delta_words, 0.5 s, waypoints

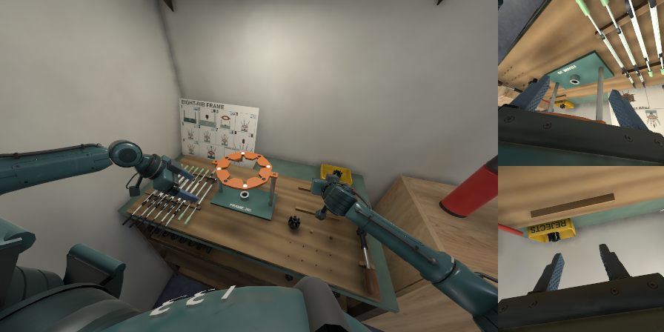R 284 450 445, 23 50 84, -96 1 26, 58. L -189 406 376, 54 81 22, -37 0 93, 96. Base. Head 19 40. Camera 1328, 0 64 77, 100 0 0

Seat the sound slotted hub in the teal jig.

R left 115 down 24 near 142 tipaway 3 cw 6 tipright 1 L right 0 B500500500 E500500
